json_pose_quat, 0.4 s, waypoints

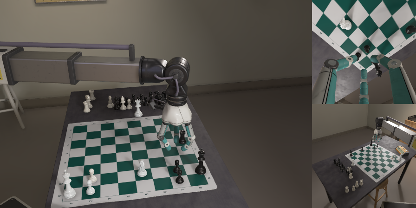R 410 -703 119, 0 1 -100, 88 -47 0, 38, tips 0 -27 147, 23 13 147, -23 13 147. Camera -313 -1170 690, 72 54 -45, 59 -81 -2
{"arm": {"position": [0.410, -0.703, 0.119], "rotation": [0.003, -0.857, -0.516, -0.001], "gripper": 0.038, "thumb": [0.000, -0.027, 0.147], "index": [0.023, 0.013, 0.147], "middle": [-0.023, 0.013, 0.147]}}

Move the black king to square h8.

{"arm": {"position": [0.467, -0.765, 0.118], "rotation": [0.001, -0.851, -0.525, -0.001]}}
